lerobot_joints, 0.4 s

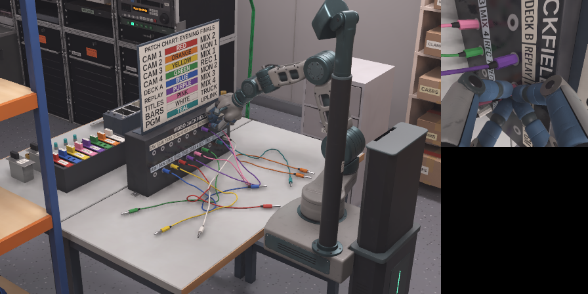R joints 78 -81 13 109 2 13 47, 633 -146 1029, 71 0 -71, 49 -71 50, 5, tips 0 -16 155, 9 0 153, 0 9 153, -14 0 156. Torso joints 577. Base. Camera -863 1605 2016, 58 -69 -43, -77 -64 0
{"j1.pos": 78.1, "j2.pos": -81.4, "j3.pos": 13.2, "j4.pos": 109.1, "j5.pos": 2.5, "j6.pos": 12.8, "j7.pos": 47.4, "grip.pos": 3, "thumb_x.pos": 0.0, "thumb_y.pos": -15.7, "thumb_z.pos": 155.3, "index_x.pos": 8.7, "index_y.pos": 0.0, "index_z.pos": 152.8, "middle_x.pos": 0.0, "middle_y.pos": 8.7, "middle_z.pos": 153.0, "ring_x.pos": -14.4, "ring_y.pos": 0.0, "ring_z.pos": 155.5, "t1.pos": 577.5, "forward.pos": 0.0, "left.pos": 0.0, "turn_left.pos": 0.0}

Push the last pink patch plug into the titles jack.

{"j1.pos": 77.7, "j2.pos": -80.8, "j3.pos": 14.0, "j4.pos": 108.2, "j5.pos": 2.3, "j6.pos": 12.6, "j7.pos": 47.3, "grip.pos": 0, "thumb_x.pos": 0.0, "thumb_y.pos": 2.7, "thumb_z.pos": 144.8, "index_x.pos": -13.3, "index_y.pos": 0.0, "index_z.pos": 136.6, "middle_x.pos": 0.0, "middle_y.pos": -13.7, "middle_z.pos": 137.1, "ring_x.pos": 14.1, "ring_y.pos": 0.0, "ring_z.pos": 136.0, "t1.pos": 577.5, "forward.pos": 0.0, "left.pos": 0.0, "turn_left.pos": 0.0}
